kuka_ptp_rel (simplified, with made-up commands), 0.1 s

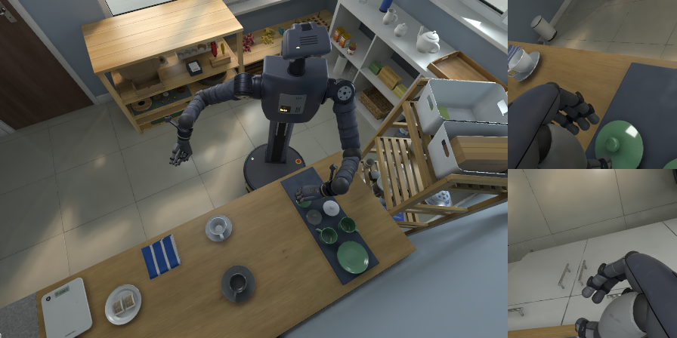R joints -29 46 48 128 -131 89 24, 381 -560 152, 86 -40 -33, -29 14 -95, 24, tips 15 27 125, 23 66 125, 6 67 125, -10 40 66, -21 39 59. L joints 37 22 -26 98 70 -99 -50, 489 103 77, 0 1 -100, 6 100 1, 40, tips 15 -19 124, 21 -74 125, 4 -74 125, -12 -75 122, -27 -77 109. Torso joints 717. Base. Camera 927 -140 1201, -45 -2 -89, -6 100 1

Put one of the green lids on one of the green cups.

R: GRIP(24.5)
L: PTP_REL {A1 -0.52, A2 0.09, A3 -0.14, A4 -0.07, A5 -0.23, A6 0.49, A7 -0.41}
L: GRIP(40.1)
